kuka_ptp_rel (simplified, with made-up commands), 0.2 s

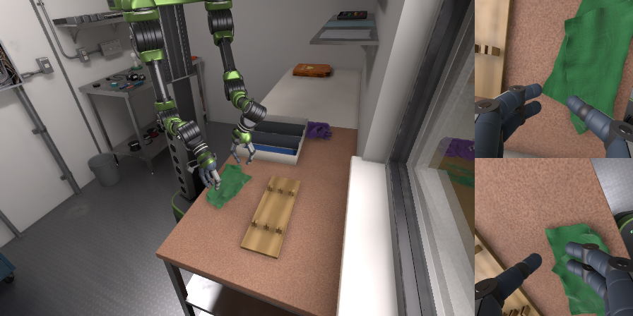R joints 18 2 107 13 -61 165, 556 -350 111, 16 0 -99, -98 8 -16, 28, tips 0 -23 145, 12 22 147, -12 22 146. L joints -32 31 69 36 -108 61, 539 -144 113, 17 -14 -98, -90 -42 -10, 28, tips 0 24 145, 12 -22 147, -12 -22 147. Torso joints 680. Base. Camera 1183 -817 768, -59 58 -57, 73 68 -6

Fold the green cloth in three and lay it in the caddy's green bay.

R: PTP_REL {A1 -0.30, A2 2.32, A3 -6.46, A4 0.70, A5 -1.00, A6 -3.08}
R: GRIP(29.5)
L: PTP_REL {A1 0.17, A2 2.46, A3 -9.06, A4 -0.91, A5 3.59, A6 -2.57}
L: GRIP(31.4)
